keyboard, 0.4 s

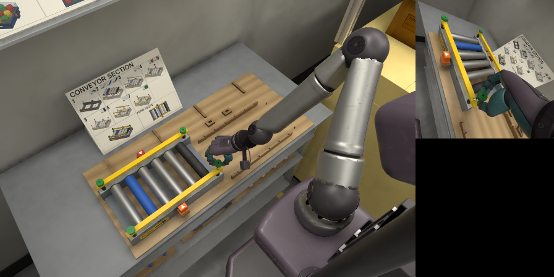R 30 958 536, -3 100 1, -98 -4 20, 20, tips 15 29 124, 23 64 125, 7 64 124, -10 43 56, -22 42 51. Base. Camera 1130, -1 83 56, 100 1 0

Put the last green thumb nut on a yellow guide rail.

> f1 x15
